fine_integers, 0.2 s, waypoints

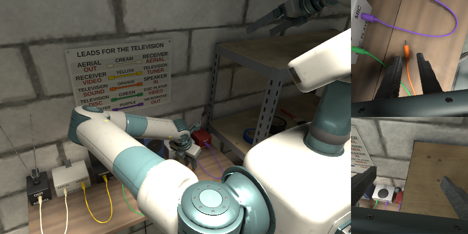R 551 -331 621, 79 14 -59, 7 -99 -14, 128. L 553 -58 62, 15 -36 -92, -92 -39 0, 30. Base. Camera -127 425 817, 74 -43 -52, -48 -87 3
55105,-33075,62098,-26673,-50,-13312,12800,55315,-5808,6203,24010,-15832,4884,2961,0,0,0

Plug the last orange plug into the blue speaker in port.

55115,-33082,62099,-26674,-52,-13315,12800,55631,-6054,5502,23981,-15880,4851,2587,-18,-4,1
